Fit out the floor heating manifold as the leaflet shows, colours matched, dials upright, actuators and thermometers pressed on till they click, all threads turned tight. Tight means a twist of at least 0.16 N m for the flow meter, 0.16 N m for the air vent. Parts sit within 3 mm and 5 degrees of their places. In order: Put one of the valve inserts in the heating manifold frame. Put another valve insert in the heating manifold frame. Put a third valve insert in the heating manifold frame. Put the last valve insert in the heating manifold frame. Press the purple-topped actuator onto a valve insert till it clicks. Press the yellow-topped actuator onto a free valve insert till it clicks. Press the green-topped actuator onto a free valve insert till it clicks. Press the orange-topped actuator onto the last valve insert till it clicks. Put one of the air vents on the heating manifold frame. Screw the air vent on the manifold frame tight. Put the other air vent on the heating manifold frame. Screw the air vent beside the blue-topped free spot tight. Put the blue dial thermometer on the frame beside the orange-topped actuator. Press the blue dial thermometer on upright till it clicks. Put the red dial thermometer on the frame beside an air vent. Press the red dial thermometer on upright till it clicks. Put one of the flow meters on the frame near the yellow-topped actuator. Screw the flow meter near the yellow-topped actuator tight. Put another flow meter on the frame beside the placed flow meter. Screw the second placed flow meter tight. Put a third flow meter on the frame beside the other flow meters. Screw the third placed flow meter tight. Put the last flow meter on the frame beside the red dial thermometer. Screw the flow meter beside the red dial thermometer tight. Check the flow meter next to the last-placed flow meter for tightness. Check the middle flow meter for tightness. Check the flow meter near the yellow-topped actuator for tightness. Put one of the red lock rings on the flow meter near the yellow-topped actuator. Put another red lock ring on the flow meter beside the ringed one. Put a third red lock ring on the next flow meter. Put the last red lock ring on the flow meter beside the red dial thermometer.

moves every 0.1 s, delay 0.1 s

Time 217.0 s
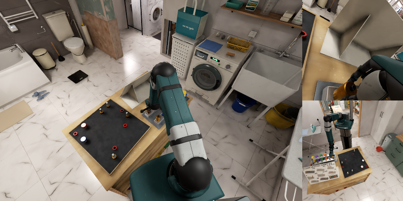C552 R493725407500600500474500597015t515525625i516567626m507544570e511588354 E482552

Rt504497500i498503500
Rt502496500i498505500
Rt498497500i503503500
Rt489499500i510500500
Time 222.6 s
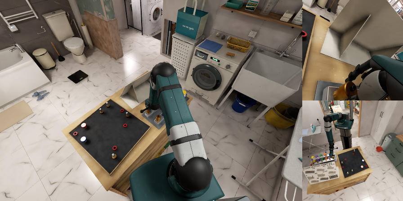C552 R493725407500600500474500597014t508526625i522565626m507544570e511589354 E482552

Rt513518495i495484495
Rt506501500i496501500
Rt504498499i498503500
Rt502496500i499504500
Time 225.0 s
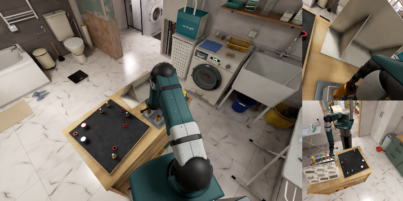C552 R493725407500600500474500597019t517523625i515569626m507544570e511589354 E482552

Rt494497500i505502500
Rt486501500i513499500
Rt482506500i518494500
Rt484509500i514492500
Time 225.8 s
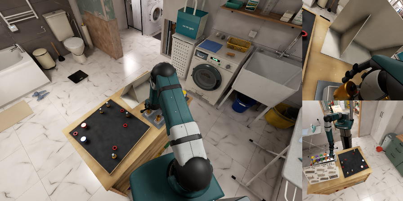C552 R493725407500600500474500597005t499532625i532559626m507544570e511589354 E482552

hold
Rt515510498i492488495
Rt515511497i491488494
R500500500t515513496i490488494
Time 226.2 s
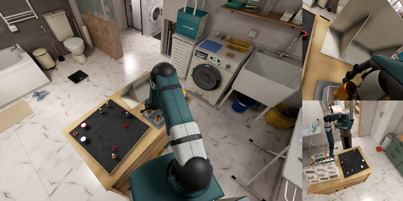C552 R493725407500600500474500597009t503529625i529561626m507544570e511589354 E482552

Rt515514496i491487494
Rt514516495i492486494
Rt513518495i494484495
Rt511518495
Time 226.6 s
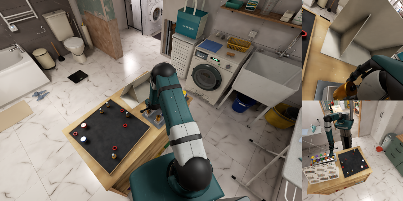C552 R493725407500600500474500597015t513525625i518566626m507544570e511589354 E482552

Rt505500499i497501500
Rt502497499i498503500
Rt501496500i499504500
Rt497497500i502503500
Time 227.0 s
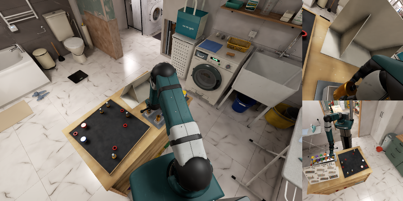C552 R493725407500600500474500597020t517522625i514570626m507544570e511589354 E482552

Rt490500500i510500500
Rt483505500i516496500
Rt482508500i517492500
Rt489510500i509491499
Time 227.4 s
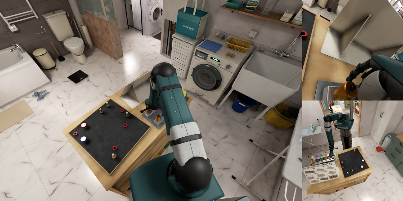C552 R493725407500600500474500597016t501524625i530567626m507544570e511589354 E482552

Rt501513499i500488498
Rt511516499i492484496
Rt513516498i491484495
R500500500t515510499i492488496
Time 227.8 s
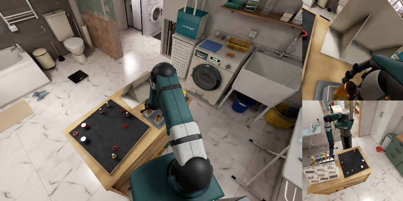C552 R493725407500600500475500597004t499532625i531559626m507544570e511589354 E482552

hold
Rt516510498i492488495
Rt516512497i491488494
Rt516513496i491487494
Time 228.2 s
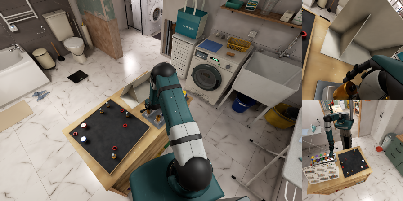C552 R493725407500600500474500597011t504528625i526563626m507544570e511589354 E482552

Rt516515495i491486494
Rt515516495i493485495
Rt513518495
Rt511519495i498483495
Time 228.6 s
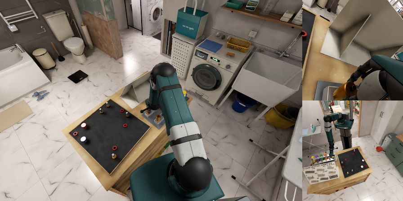C552 R493725407500600500474500597016t514524625i516566626m507544570e511589354 E482552

Rt505499500i498502500
Rt503496500i499505500
Rt500496500i501504500
R500500500t493498499i507502499
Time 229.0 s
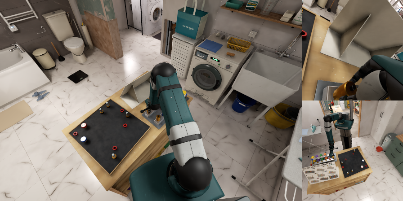C552 R493725407500600500474500597020t517522625i515570626m507544570e511589354 E482552

Rt485502500i514497500
Rt481507500i517493500
Rt486509500i512492500
Rt497512499i504490499
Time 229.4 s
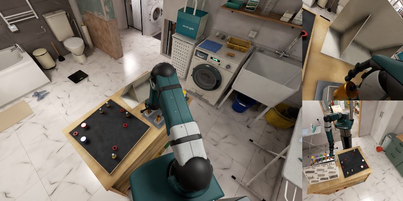C552 R493725407500600500474500597012t497527625i533564626m507544570e511589354 E482552

Rt508515499i495486497
Rt513517498i491483495
Rt514510499i492487496
Rt514510499i492488496
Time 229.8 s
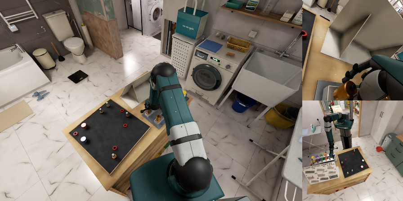C552 R493725407500600500474500597005t500532625i532559626m507544570e511589354 E482552

Rt514510498i491488495
Rt515512497
Rt515513496i491487494
Rt516515495i492487494
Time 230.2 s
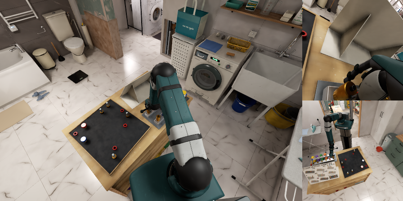C552 R493725407500600500474500597011t505527625i527563626m507544570e511589354 E482552

Rt515516495i492486494
Rt513518495i494484495
Rt511519495
Rt505500500i497501500
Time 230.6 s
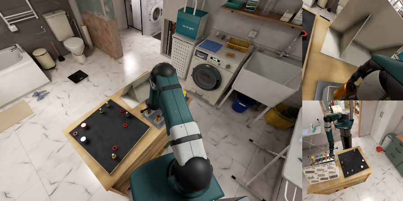C552 R493725407500600500474500597015t515525625i516566626m507544570e511589354 E482552

Rt503497500i499504500
Rt501496499i499505499
Rt496497499i504503499
Rt488500500i511499500
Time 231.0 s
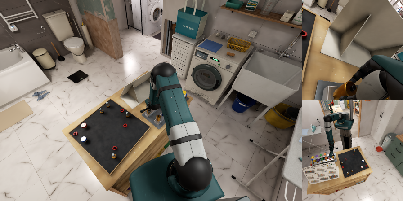C552 R493725407500600500474500597021t516521624i515571625m507544570e511589354 E482552

Rt482505500i517494500
Rt483509500i515492500
Rt492511500i508491500
Rt503513499i498488498
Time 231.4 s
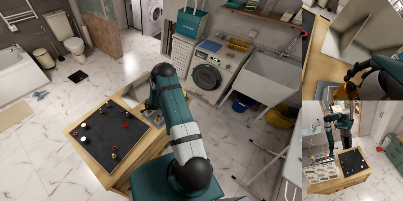C552 R493725407500600500474500597009t498530625i533562626m507544570e511589354 E482552

Rt512516499i492484496
Rt515511499i491486496
R500500500
Rt515510498i492488495
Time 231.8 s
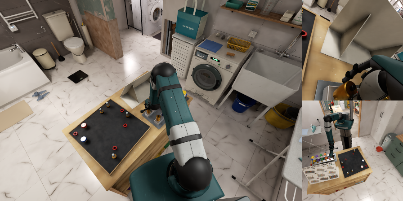C552 R493725407500600500474500597007t501530625i531560626m507544570e511589354 E482552

Ri492487494
Rt515513496i491487494
Rt515514496i491487494
Rt515515495i491486494
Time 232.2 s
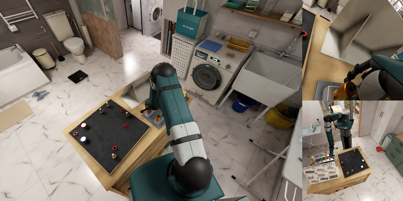C552 R493725407500600500474500597013t506526625i525564626m507544570e511589354 E482552

Rt514517495
Rt512518495i496483495
Rt505500500i496500500
Rt503498499i498503500
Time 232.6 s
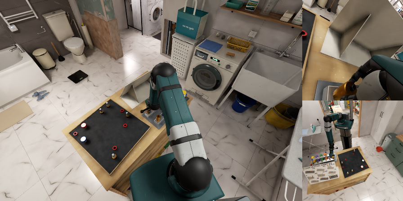C552 R493725407500600500474500597016t516525625i515567626m507544570e511589354 E482552

Rt502496500i499504500
R500500500t499497500i502503500
Rt491499500i508501500
Rt483503500i515496500
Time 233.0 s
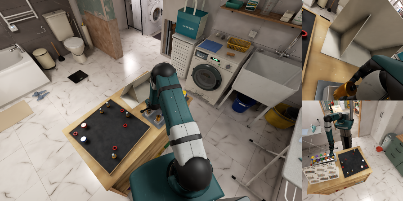C552 R493725407500600500474500597021t515521625i517571626m507544570e511589354 E482552

Rt481508500i517492500
Rt488509500i511491500
Rt499512499i502489498
Rt509516498i493485496
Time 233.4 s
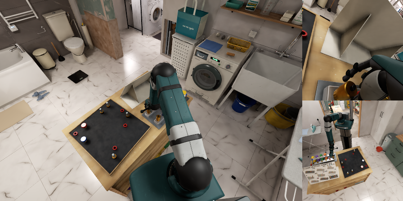C552 R493725407500600500474500597008t498530625i533561626m507544570e511589354 E482552

Rt513516498i491484495
Rt515510499i492488496
Ri492488496
Rt515510498i491488495
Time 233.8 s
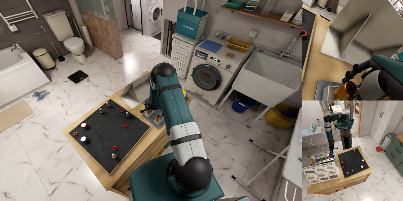C552 R493725407500600500474500597007t501530625i530560626m507544570e511589354 E482552

Rt515512497
Rt515513496i491487494
Rt516515495
Rt515516495i492486494
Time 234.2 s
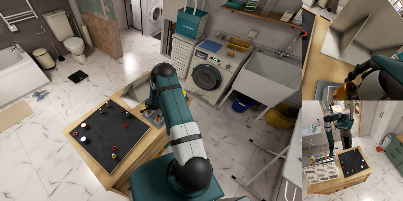C552 R493725407500600500474500597013t507526625i523564626m507544570e511589354 E482552

Rt514518495
Ri497483495
Rt504499500i497501500
Rt502496499i498504500
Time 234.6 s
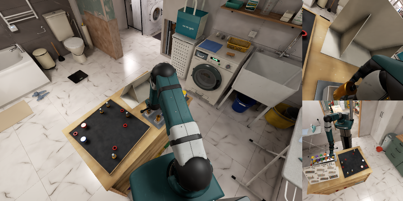C552 R493725407500600500474500597016t516524625i515567626m507544570e511589354 E482552

Ri499504500
Rt494498500i505502500
Rt486501500i513499500
Rt482506500i518494500
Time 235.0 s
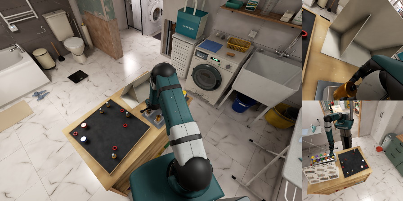C552 R493725407500600500474500597021t511521625i520570626m507544570e511589354 E482552

Rt484509500i515492500
Rt494511500i506490499
Rt505514499i496486497
Rt513517498i491483495
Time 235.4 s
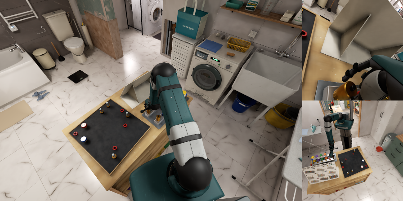C552 R493725407500600500474500597003t500533625i532559625m507544570e511589354 E482552

Rt515511499i492487496
Ri492488496
Rt514508499
Rt514509498i491488495
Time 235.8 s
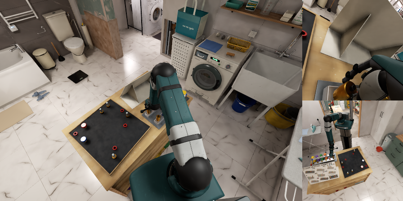C552 R493725407500600500474500597005t501532625i530560626m507544570e511589354 E482552

Rt515510497i490488494
Rt516512496i490488494
Rt518513496i492487494
R502500500t518515496i494486495
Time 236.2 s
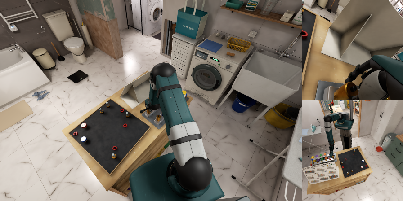C552 R492726407500600500474500597011t502528624i522564626m507544570e511589354 E482552

Rt518516496
Rt514498501i494502500
Rt514496501i496505500
Rt512495501i497506500
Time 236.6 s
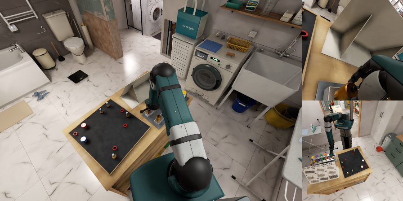C552 R492726407500600500474500597018t513523625i515568626m507544570e510589354 E482552

Rt500497500i502503500
Rt490500500i510500500
Rt483505500i516495500
Rt482509500i516492500
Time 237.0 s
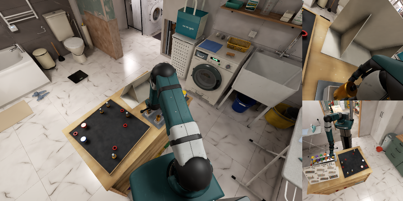C552 R493726407500600500474500597020t508522625i524570626m507544570e511589354 E482552

Rt490510499i509491499
Rt501512499i500488498
Rt511515499i493485496
Rt513516498i491484495
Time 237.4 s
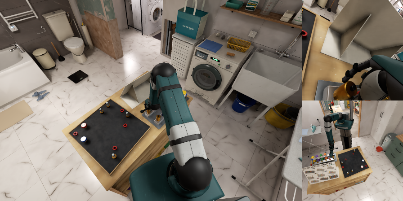C552 R493725407500600500474500597005t499532625i532559625m507544570e511589354 E482552

Rt514510499i492488496
Rt515510499i492488496
Rt515510498i491488495
Rt517511498i491488495
Rt518512497i491488495
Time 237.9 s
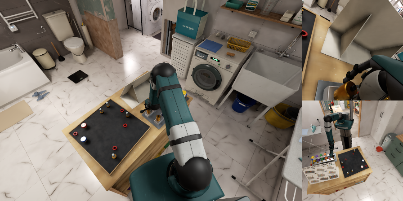C552 R492726407500600500474500597006t501531624i527560625m507544570e511589354 E482552

Rt520512497i491488495
Rt518514496
Ri494487495
R507500503t511517495
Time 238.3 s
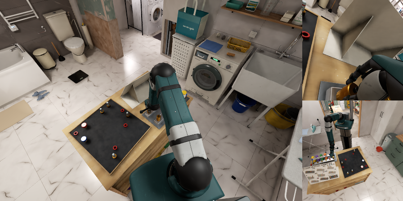C552 R492726407500600500474500596009t517528625i520562625m507544570e511589354 E482552

Rt500510497i497492497
R510499502t497497500i496503500
Rt497489501i496510501
hold
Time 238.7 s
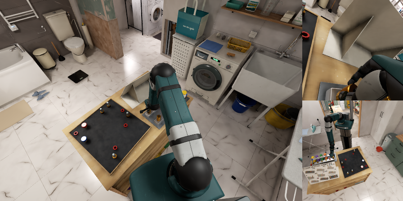C552 R493725407500600500474500597015t521526624i515567626m507544570e511589354 E482552

R505500501500501500500t495494500
R500500500i501502500
Rt497499500
R499500500t501500500i499500500
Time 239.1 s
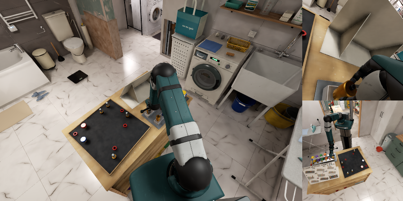C552 R493726407500600500475500597023t516520624i515572626m507544570e511589354 E482552

R500500500500500500500t499501500i499500500m500500502
Rt499501500i500501500m500499504
hold
R501500500t499498500i501503499m500500503
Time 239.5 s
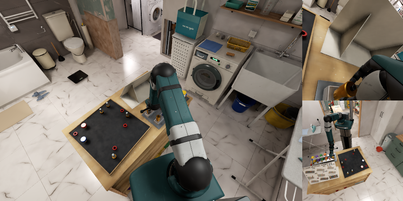C552 R493726407500600500475500597022t516521624i515572626m507543573e511589354 E482552

hold
R501501500
hold
hold
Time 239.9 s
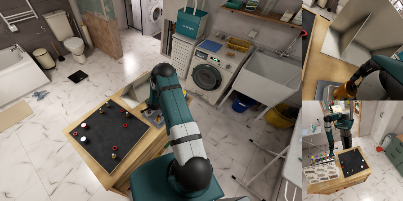C552 R493726407500600500475500597025t515519624i516575625m507544574e511589354 E482552

R500500500
R500501500
hold
R500501500
hold
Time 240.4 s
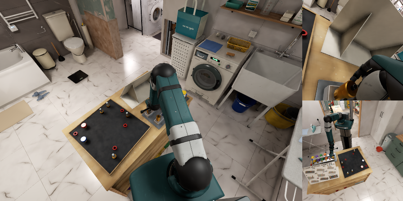C552 R493726407500600500475500597025t515519624i516575625m507544574e511590354 E482552

R500501500
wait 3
R500501500
hold
hold
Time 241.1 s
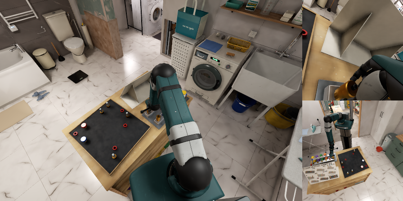C552 R493727407500600500475500597025t515519624i516575625m507544574e511590354 E482552

hold
R500499500
R500498500
R500498500
R500498500
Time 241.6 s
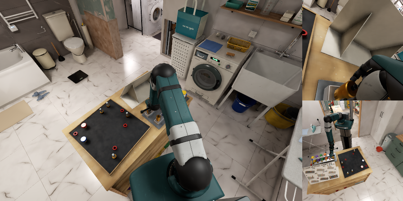C552 R493726407500600500475500597025t515519624i516575625m507544574e511590354 E482552

R500498500
R500498500
hold
hold
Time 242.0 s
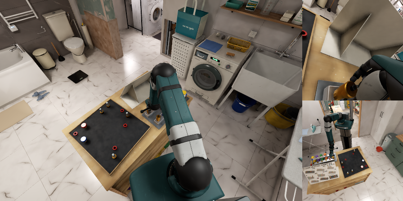C552 R493726407500600500475500597025t515519624i516575625m507544574e511589354 E482552

hold
Rt500506500i500496500
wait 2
Rt500502500i500497500
Rt500499500i500497501
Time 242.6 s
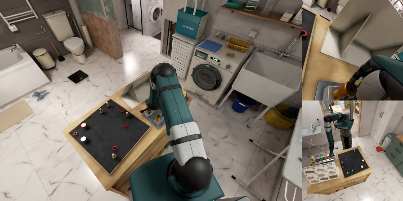C552 R493726407500600500475500597019t515523625i516570625m507544574e511589354 E482552

Ri500497501
Ri500496500
Ri500493500
Rt500503499i500496499
Rt501510498i501491497m500500498
R501500499t501516496i502486495m500500497
Rt501517496i502484495
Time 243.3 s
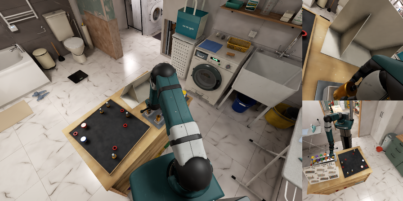C552 R493726407500600500475500597016t515524624i516567625m507544573e511589354 E482552

Rm500500497
R500499500m500500497
Rm500500497
Rm500500497
hold
